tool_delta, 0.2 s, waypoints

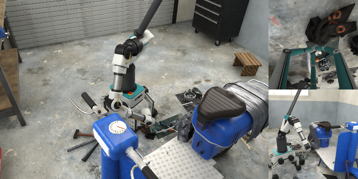R 202 1571 1393, 33 92 20, 26 -29 92, 15, tips 0 -13 199, 14 6 202, -11 6 199. Base. Camera 1680, 0 62 79, 100 0 0

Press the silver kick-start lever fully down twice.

R481494454511507500506t500500500i508506503m500500500 B500500500
